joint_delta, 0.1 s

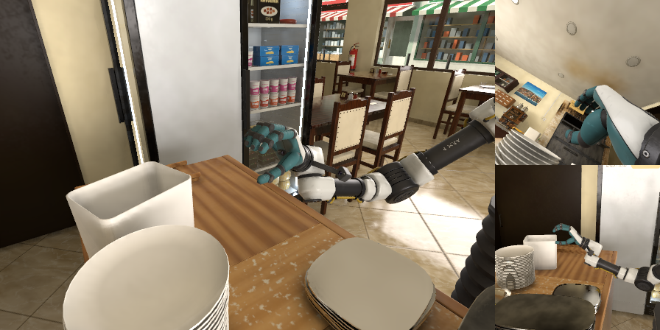R joints 29 31 78 -27 25 62, 648 -366 279, 96 26 -14, 12 9 99, 50, tips 15 14 124, 21 79 125, 4 79 125, -13 79 122, -27 82 109. Torso joints 333. Camera 917 -7 483, -50 -76 -42, -83 55 -1

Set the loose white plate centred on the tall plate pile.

done
